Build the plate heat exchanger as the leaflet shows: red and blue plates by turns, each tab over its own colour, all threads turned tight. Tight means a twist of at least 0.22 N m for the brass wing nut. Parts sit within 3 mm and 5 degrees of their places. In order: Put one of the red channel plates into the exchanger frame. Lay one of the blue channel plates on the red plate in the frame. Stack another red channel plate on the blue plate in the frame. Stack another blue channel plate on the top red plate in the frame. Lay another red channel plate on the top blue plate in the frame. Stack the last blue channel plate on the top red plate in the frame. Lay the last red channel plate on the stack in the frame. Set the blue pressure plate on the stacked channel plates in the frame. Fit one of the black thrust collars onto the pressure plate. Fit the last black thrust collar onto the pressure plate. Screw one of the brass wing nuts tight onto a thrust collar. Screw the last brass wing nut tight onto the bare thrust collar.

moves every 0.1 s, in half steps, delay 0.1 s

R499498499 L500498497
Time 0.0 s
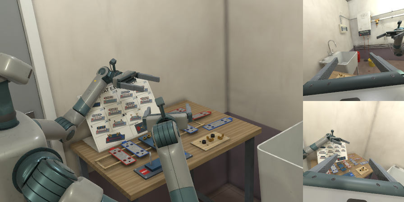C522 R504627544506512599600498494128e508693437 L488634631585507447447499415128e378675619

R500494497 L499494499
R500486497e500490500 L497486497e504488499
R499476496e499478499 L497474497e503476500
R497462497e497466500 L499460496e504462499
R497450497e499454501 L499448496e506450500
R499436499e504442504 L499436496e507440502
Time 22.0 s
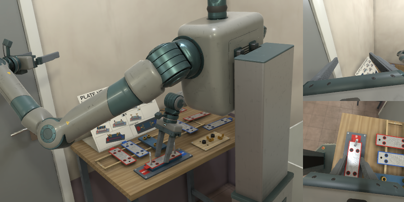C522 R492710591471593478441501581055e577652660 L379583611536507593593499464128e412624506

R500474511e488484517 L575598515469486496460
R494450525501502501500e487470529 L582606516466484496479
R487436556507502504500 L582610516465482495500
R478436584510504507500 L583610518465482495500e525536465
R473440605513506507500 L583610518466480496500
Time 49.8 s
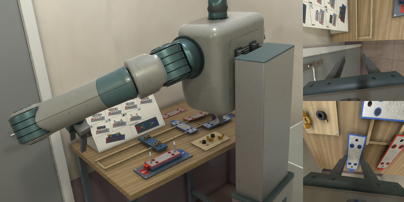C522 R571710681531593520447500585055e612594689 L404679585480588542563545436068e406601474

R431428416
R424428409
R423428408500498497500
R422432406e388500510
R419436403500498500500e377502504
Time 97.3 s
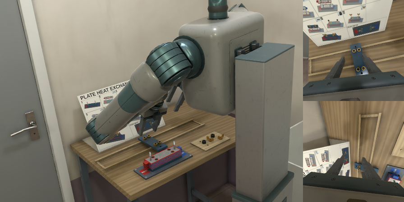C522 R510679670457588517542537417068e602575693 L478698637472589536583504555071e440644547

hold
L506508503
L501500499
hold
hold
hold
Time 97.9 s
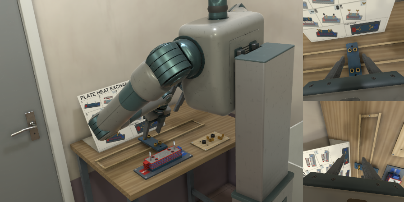C522 R510679670457588517542537417068e602575693 L481702639473589536580500560071e442642551

L500498497
R497498494 L499498496
L497498494
hold
hold
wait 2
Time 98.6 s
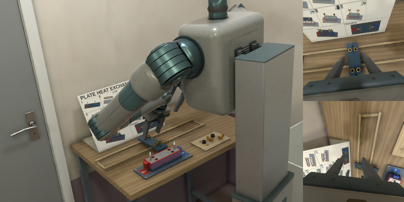C522 R509679669457588517542537417068e602576693 L481702638473589536580500560071e442642551

L500516497
L499534499
L499544499
L499542499
L501536499
L502528496
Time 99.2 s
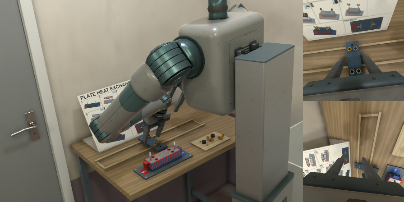C522 R509679669457588517542537417068e602576693 L480708639473589536580500560071e444645550

hold
L500506497
hold
hold
hold
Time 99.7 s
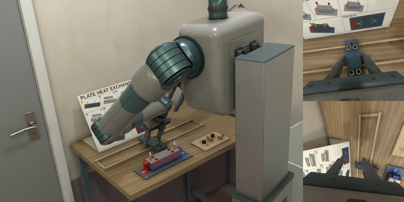C522 R509679669457588517542537417068e602576693 L481712638473589536580500560071e445646549

L500498497500502500473
hold
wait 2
L500492497
L502472493
L502450487500502500500
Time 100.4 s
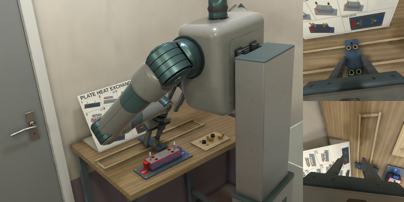C522 R509679669457588517542537417068e602576693 L481712638473589536581500559057e444646549

R502496496 L506438483501512501500
L509438478501524501500
L511448473501536501500
L511452473500544500500e444458479
L511454471500548500500e441452476
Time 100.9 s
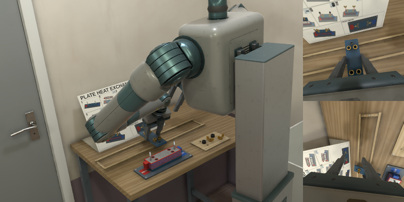C522 R509679669457588517542537417068e602575693 L481704636476589538585500552057e439642547

L511452468500550500500e443450475
L512452464500550500500e444450473
L514452462500548500500e446450472
L515456461500548500500e448450472
L515460458500548500500e450448470
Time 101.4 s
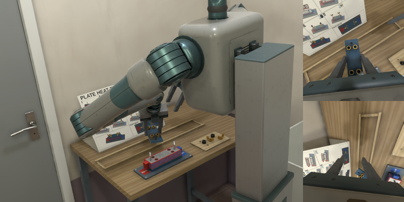C522 R509679669457588517542537417068e602575693 L484694629492589544599500517057e427633541

L514464454500550500500e453450468
L515468452501550499500e456448468
L514472451503550500500e460452466
L515478449501548501500e463454469
L517482448500548500500e467456471
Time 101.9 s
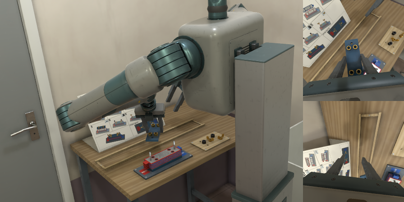C522 R509679669457588517542537417068e602575693 L487689622507589544599500485057e418623535

L518486444500550500500e470456471
L517490442500550500500e471456472
L517494442500550500500e474456475
L516496444500548500500e476456481
L515496447500548500500e479456487
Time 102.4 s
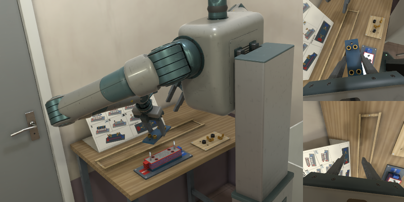C522 R509679669457588517542537417068e602575693 L490687611522589539587500451057e412614529

L515498449500546500500e482458492
L514498451501542499500e485464490
L517504442500536500500e488476487
L517510437500528500500e491490479
L514512448e496502482
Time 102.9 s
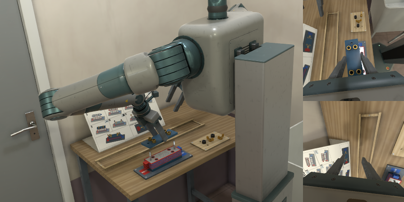C522 R509679669457588517542537417068e602575693 L494688600534589529565500424057e408607526

L508514468500508500500e499506487
L503508486e502504496
hold
hold
hold
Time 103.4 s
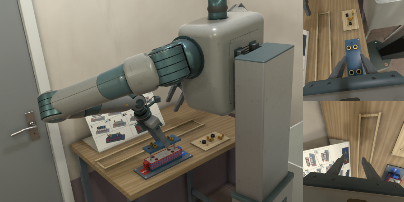C522 R509679669457588517542537417068e602575693 L495691594536589526559500419057e408608524

hold
L502500496503500500500
L502506496
L502512496
L500514497
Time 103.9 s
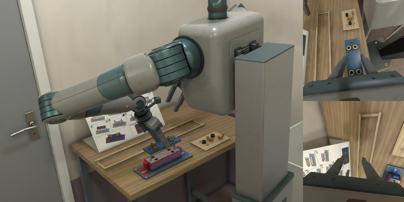C522 R509679669457588517542537417068e602575693 L496692594536589527559501419057e408609524

L500516497
L499518496e506510500
L500518497e504508502
L500518497e504508502
Le503506500
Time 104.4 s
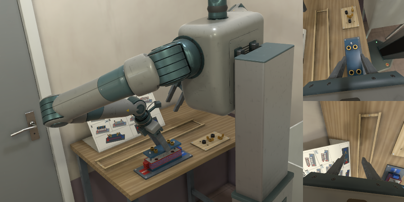C522 R509679669457588517542537417068e602575693 L496697594536589527559501419057e409612523

hold
L499502496
hold
hold
hold
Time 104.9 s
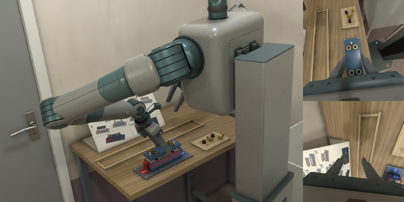C522 R509679669457588517542537417068e602575693 L496698594537589528559501419058e409613522

L499490496496498504500
L500484497494498506500
hold
L501486499
L500492497
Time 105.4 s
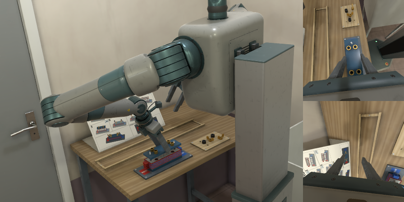C522 R509679669457589517542537417068e602575693 L496697594534590526559500420057e410613524

L500498497
L500504497e500494506
L500506497e501498504
hold
L500498497
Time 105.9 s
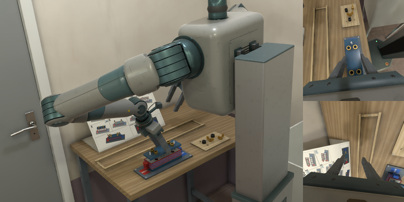C522 R509679669457588517542537417068e602575693 L496698594534590526560500420057e410612525

hold
hold
L500506497500502500500
L500516497499502501500
L500520497
L500516497
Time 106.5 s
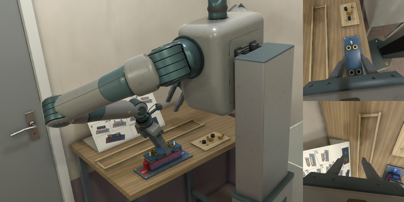C522 R509679669457588517542537417068e602575693 L496701594534591525559500419057e410613525

L500508497
hold
hold
L502496496
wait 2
L502500496500500500512
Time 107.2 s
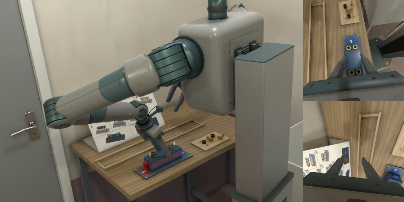C522 R509679669457588517542537417068e602575693 L496703594534591524559500419057e411615526

hold
L500500497
hold
L506488503501498499500
L517468509501496499500
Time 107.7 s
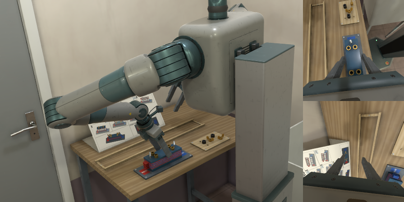C522 R509679669457588517542537417068e602576693 L496703594534591524559500419069e411615526

L538460525501488499500e513502537
L565466545501480501500
L589480562501474501500
L603488570503470500500
L606492576504468499500e584570591
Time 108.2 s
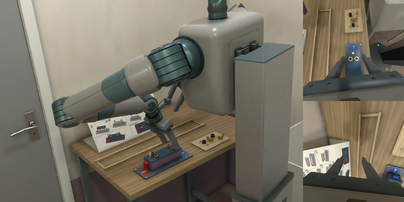C522 R509679669457588517542537417068e602576693 L507697602531591528567500426069e416619534

L606494576504468499500
L606494576504468499500
L607494575504468499500
L606496573506468497500e611558576
L606500573506466497500e616554569
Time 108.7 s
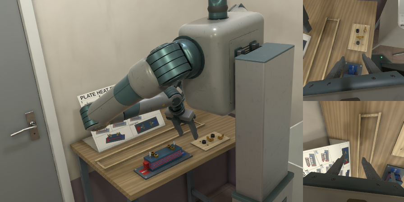C522 R509679669457588517542537417068e602575693 L526697616525590536581501441069e435633552

L596512566504470496500e608550555
L579530554504476496500e594548535
L554534537506484497500e566536517
L528526518e538522505
L511510506
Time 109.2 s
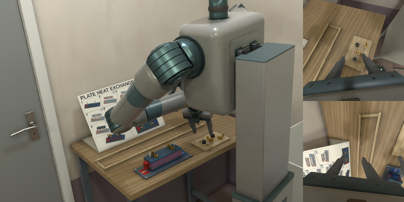C522 R509679669457588517542537417068e602576693 L545701630519588543591500459069e456643563

hold
L501500499500500500500
hold
L500498497
L500498497500500500462
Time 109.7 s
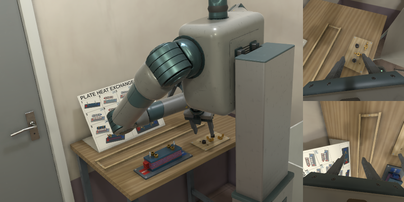C522 R509679669457588517542537417068e602575693 L546702631519588543591500460069e458645563

L499504496
L499514496
L499524496
L500530497
L500532497
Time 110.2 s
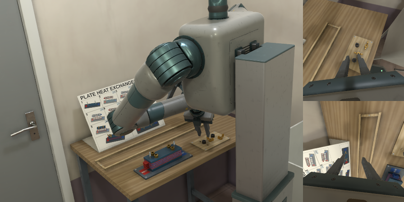C522 R509679669457588517542537417068e602575693 L546705631519588543591500460031e458645562

L500534497
L500530497
L500524497
L497516497
hold
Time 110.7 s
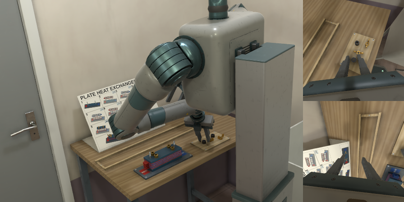C522 R509679669457588517542537417068e602575693 L546711631519588543592500460031e459648560

L500502497
hold
hold
hold
L500498497500500500477
hold
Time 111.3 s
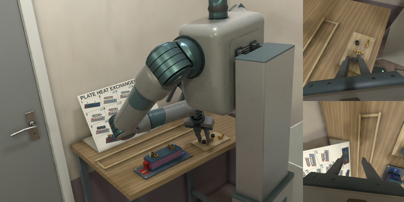C522 R509679669457588517542537417068e602575693 L546712631519588543591500460026e459649560

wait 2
L500492497
L500482497
L496464496
L492448491
L478430482500504500500
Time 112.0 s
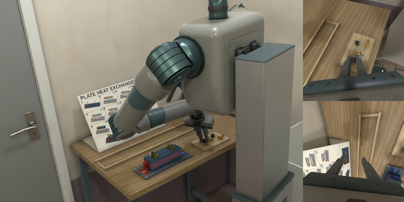C522 R509679669457588517542537417068e602575693 L546710631519588543591500460018e459648560

L463414469500512500500e438448507
L445406456500518500500
L429406446500522500500
L417420436500522500500
L404440428500522500500
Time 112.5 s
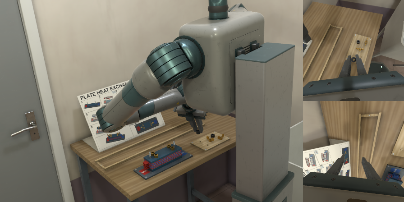C522 R509679669457588517542537417068e602575693 L537693625522588542588500452018e446638560

L399464422500522500500e389436418
L396486422500522500500e393438405
L406502427499518499500
L417512436499512499500
L439518453
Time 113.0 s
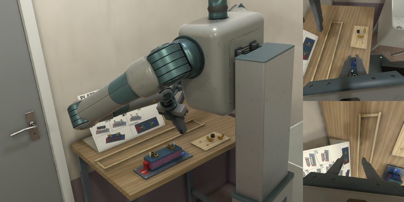C522 R509679669457588517542537417068e602575693 L517686610528588538580501440018e424626543

L464520471499504501500
L485516487
L496510496
hold
hold
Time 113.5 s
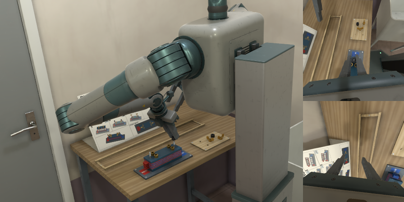C522 R509679669457588517542537417068e602575693 L509690604530588537578500437018e418625534

hold
L500504494
L502508496
L500514497
L500518497
L500522497
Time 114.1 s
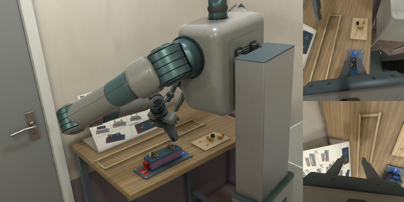C522 R509679669457588517542537417068e602575693 L509691604529588536578500437018e419625533

L500522497e503508494
L500524497e503508494
L500522497e503508494
Le502506496
L500506497
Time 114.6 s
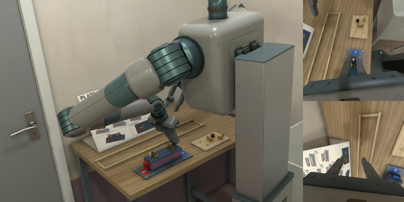C522 R509679669457588517542537417068e602575693 L509696604530588536578500437018e420628532

hold
hold
hold
L500506497
L500512497
L500512497
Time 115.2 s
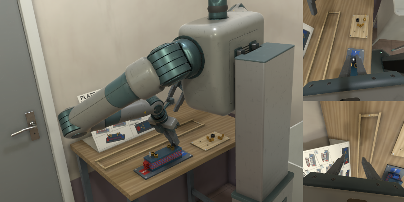C522 R509679669457588517542537417068e602575693 L509697604530588536578500437018e420628532

hold
hold
hold
hold
R466492488499498501500 L500498497500500500510
R430484478496496501500 L501494499500500500509
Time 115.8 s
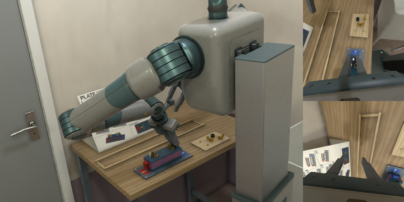C522 R509679669457588517542537417068e602575693 L509699604529588537578500437018e421629531

R396478469493496504500 L503468500
R378474464491496503500 L511442506501500499505e492470530
R372476461490494504500 L539442529500504500500
R372482461490494504500 L574460554500510500500
R391506466490494504500 L599486572500514500500
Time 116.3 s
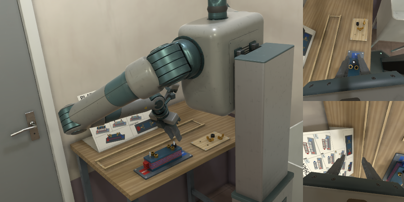C522 R487675663455588511544533417068e584573694 L512692607530588536577500436032e420626535

R414526474 L610502581500516500500e578506619
R448528483496498501500 L612510583500516500500
R473516489 L611510585501516501500
L611512582501516501500
L611512582503516500500e598500594
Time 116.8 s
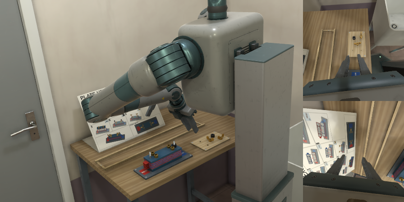C522 R473679660454588506546530416068e568576692 L534693624534589532569500428032e436628559

L611516582501518499500
L607520580501518499500
L590534569501514499500
L572546553501510499500
L543538531
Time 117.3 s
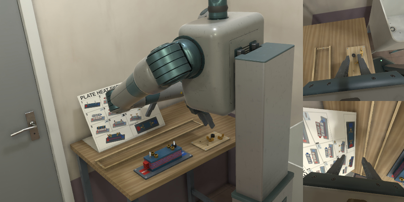C522 R473679660453588506546530416068e567576692 L556698641537588528560500420032e457628577

L521522513
hold
hold
hold
L500498497
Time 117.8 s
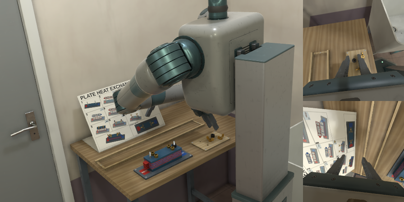C522 R473679659453588506546530416068e567576692 L560702644538588528559500419032e463630579

L500508497
L500524497501502501500
L499540496
L500544497
L499538499
L500530497
